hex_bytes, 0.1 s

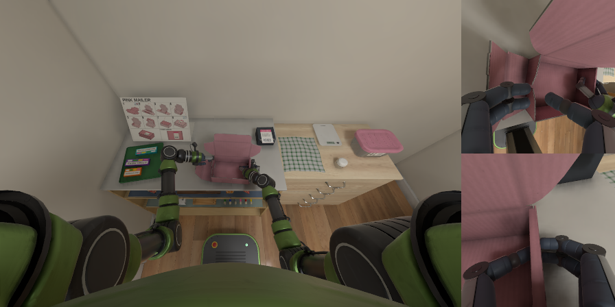R 120 869 463, 7 67 74, 100 0 -9, 5, tips 0 -12 127, 12 10 129, -12 10 129. L -131 774 443, 42 86 28, 90 -43 -6, 19, tips 0 18 128, 12 -19 130, -12 -18 130. Base. Head 0 57. Camera 1753, 0 84 54, 100 0 0

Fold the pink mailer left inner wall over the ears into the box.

800800800800800800FEF80080080080080080080080080082C7227947958357D0D6D800800800800800800800800800800800800800800
